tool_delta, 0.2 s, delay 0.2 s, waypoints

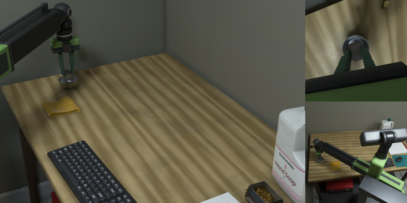R -366 876 1936, 0 100 0, 93 0 37, 30. Camera 948, -1 47 88, 100 1 0

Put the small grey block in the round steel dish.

R501500518499501499493
